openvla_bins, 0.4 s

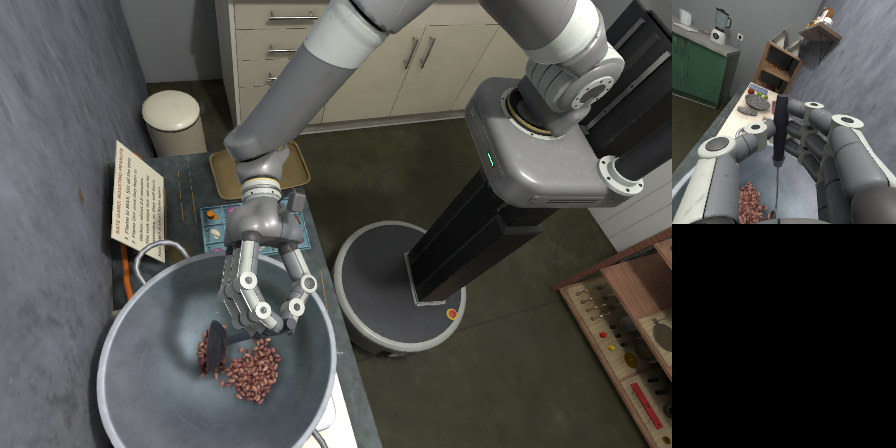R -87 130 504, 15 92 -35, -81 -9 -58, 9, tips 0 -22 175, 30 11 178, 0 11 178, -30 11 177. Base. Camera 950, 18 -48 -86

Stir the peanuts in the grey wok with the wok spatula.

115 132 125 84 112 128 0 128 128 128 128 128 128 128 128 128 128 128 128 128 128 128
